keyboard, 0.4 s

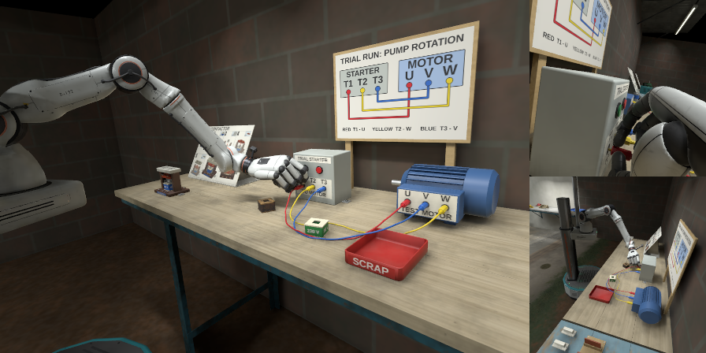R 109 279 1004, 67 74 4, 59 -50 -63, 0, tips 21 51 155, 28 79 156, 9 64 89, -15 61 79, -31 59 72. Base. Camera 1111, -2 22 97, 100 8 0

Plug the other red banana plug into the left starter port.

> a2 s2 thumb -2 -19 9 index 3 17 9 little -1 0 1
